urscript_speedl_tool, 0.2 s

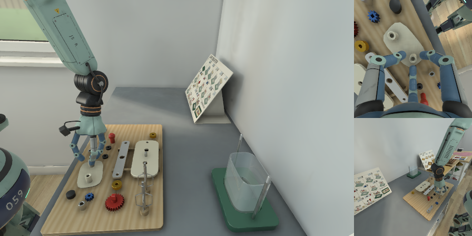R -273 439 483, -8 96 -28, -57 19 80, 34, tips 0 -25 147, 21 12 146, -22 12 146. Base. Camera 492, 2 49 87, 100 -4 0

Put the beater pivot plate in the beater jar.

speedl(in_tool([-0.012, 0.009, 0.047, 0.00, 0.00, 0.00]), a=5)
rq_move(193)
set_thumb([0.000, 0.000, 0.000])
set_index([0.000, 0.000, 0.000])
set_middle([0.000, 0.000, 0.000])
set_base([0.000, 0.000, 0.00])
